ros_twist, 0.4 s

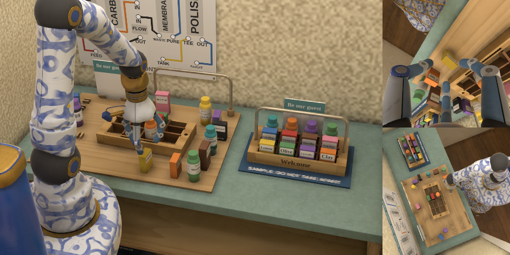R 369 -87 116, 0 -2 -100, 99 13 -1, 59, tips 0 -38 147, 33 19 147, -32 19 147. Base. Camera -830 -599 1091, 78 24 -58, 27 -96 -3

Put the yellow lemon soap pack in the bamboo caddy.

twist: {linear: {x: -0.004, y: 0.005, z: -0.038}, angular: {x: 0.05, y: -0.02, z: -0.48}}
gripper: {position: 0.059}
thumb: {thumb_x: 0.000, thumb_y: 0.000, thumb_z: 0.000}
index: {index_x: 0.000, index_y: 0.000, index_z: 0.000}
middle: {middle_x: 0.000, middle_y: 0.000, middle_z: 0.000}
cmd_vel: {linear: {x: 0.000, y: 0.000}, angular: {z: 0.000}}
